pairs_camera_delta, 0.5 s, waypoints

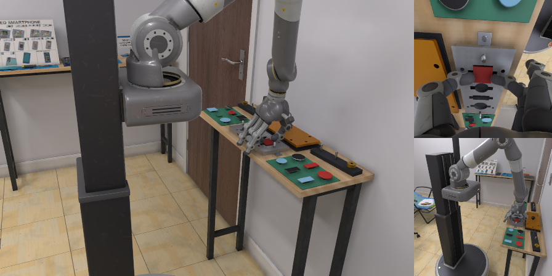R 219 11 1363, -9 84 53, -91 15 -39, 32, tips 0 -29 158, 30 98 175, 0 26 160, -30 95 176. Base. Camera 1427, 3 -91 -40

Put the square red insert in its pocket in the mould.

position x=+1 y=+2 z=-2 grip=-15 thumb thumb_x=+0 thumb_y=+5 thumb_z=-2 index index_x=+0 index_y=+0 index_z=+0 middle middle_x=+0 middle_y=-7 middle_z=-3 ring ring_x=+0 ring_y=+0 ring_z=+0 | base forward=+0 left=+0 turn_left=+0.0
